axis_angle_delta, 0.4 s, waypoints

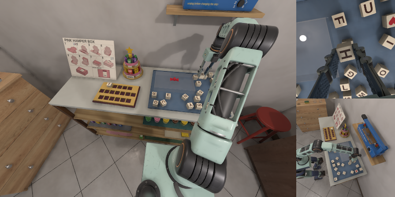R 631 -189 940, 0 0 -100, 11 -99 0, 33. Base. Camera -7 144 1431, 59 7 -81, 12 -99 0

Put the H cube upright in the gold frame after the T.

position: -3.1 16.0 0.0; rotation: -0.01 0.01 1.00 19.7; gripper: 2.7
base: 0.0 0.0 0.0
